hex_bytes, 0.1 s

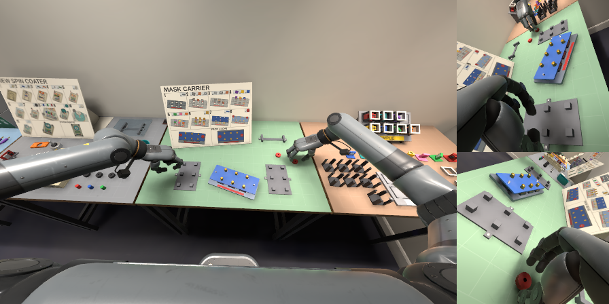R 327 580 423, 0 100 1, -99 0 12, 37, tips 17 20 123, 26 74 125, 6 74 124, -13 40 67. L -228 512 322, 0 100 0, -89 0 -46, 9, tips 17 -28 108, 26 -64 109, 6 -43 75, -13 -40 66. Base. Camera 618, 0 78 62, 100 0 0

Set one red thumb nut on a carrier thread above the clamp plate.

7FA80083580180F7F19BB800800800800800800800800800800800800800800800800800800E7F800800800800800800800800800800800800800800800
